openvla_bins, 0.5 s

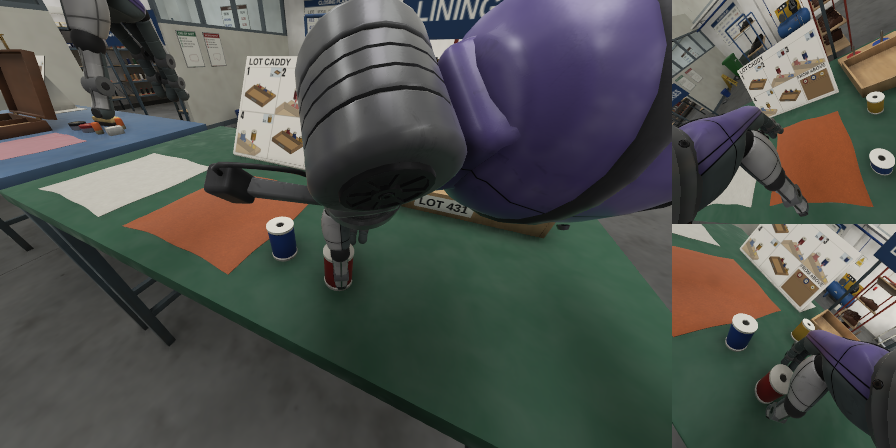R 10 44 309, 0 80 60, 8 -60 79, 64, tips 15 7 125, 21 86 126, 4 86 125, -12 87 122. L -227 -152 269, 0 80 60, -8 60 -80, 96, tips 15 12 123, 21 -106 124, 4 -106 125, -13 -107 122. Base. Camera 269, 0 -80 -60

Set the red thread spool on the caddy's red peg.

128 128 128 128 128 128 137 128 133 128 128 122 128 128 121 128 128 122 128 128 128 128 128 128 128 255 128 128 128 128 128 128 128 128 128 128 128 128 128 128 128
